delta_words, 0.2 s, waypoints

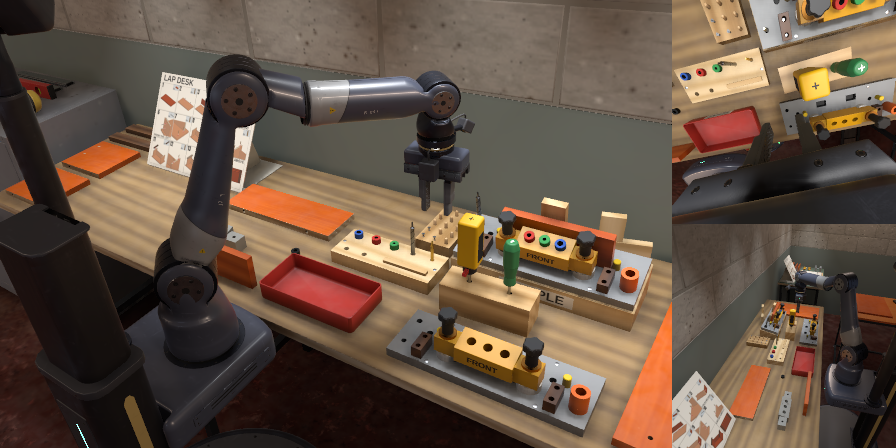R 137 637 1011, 1 100 0, 86 -1 -52, 34. Base. Camera 899, -5 55 84, 100 9 0

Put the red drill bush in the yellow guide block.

R left 32 down 5 away 56 ccw 10 B500500500
